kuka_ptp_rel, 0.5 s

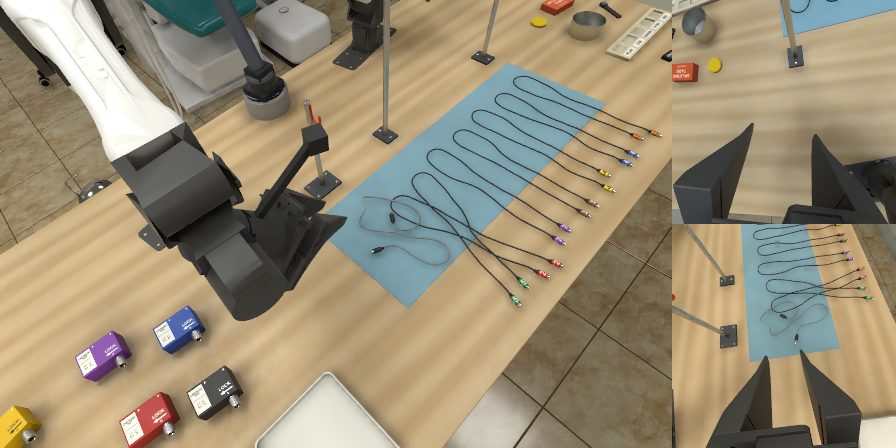R joints -14 6 107 67 51 83, 375 -235 147, 15 61 -78, 99 -15 7, 40. L joints -86 -31 138 67 61 65, 186 430 112, 49 5 -87, -43 -86 -29, 75. Camera 596 -446 568, -40 39 -83, 80 60 -10

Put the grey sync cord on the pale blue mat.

R: PTP_REL {A1 0.00, A2 0.00, A3 -0.05, A4 1.15, A5 -0.08, A6 -0.57}
